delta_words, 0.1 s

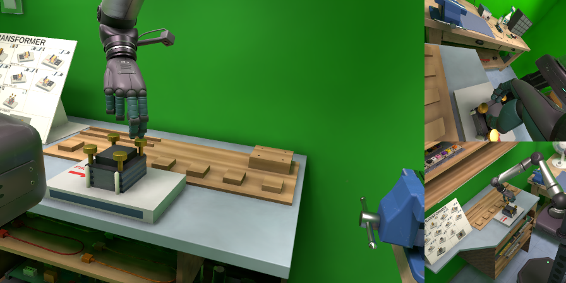R -142 225 663, 0 100 1, 36 1 -93, 33, tips 15 23 124, 24 70 125, 7 71 125, -10 40 66, -21 39 60. Base. Camera 361, 2 34 94, 100 -6 0

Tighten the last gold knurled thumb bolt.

R left 7 near 4 ccw 33 tipright 1 close 1t499500500i500500500m500500500r500500500l500500500 B500500500
